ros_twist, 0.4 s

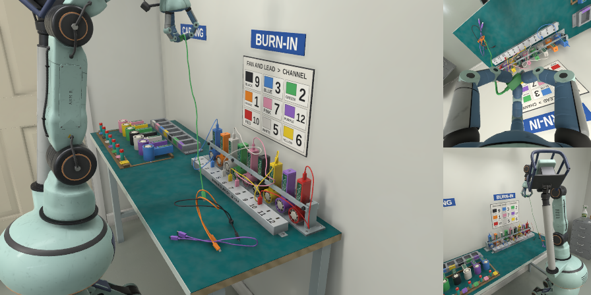R 342 26 589, 16 1 -99, 86 49 14, 16, tips 0 -18 132, 14 8 131, -11 7 132. Base. Camera -125 -1047 683, 46 81 -37, 87 -50 -1

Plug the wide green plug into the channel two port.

twist: {linear: {x: -0.009, y: 0.156, z: 0.002}, angular: {x: 0.10, y: -0.05, z: 0.01}}
gripper: {position: 0.001}
thumb: {thumb_x: 0.000, thumb_y: 0.000, thumb_z: 0.000}
index: {index_x: 0.000, index_y: 0.000, index_z: 0.000}
middle: {middle_x: 0.000, middle_y: 0.000, middle_z: 0.000}
cmd_vel: {linear: {x: 0.000, y: 0.000}, angular: {z: 0.000}}
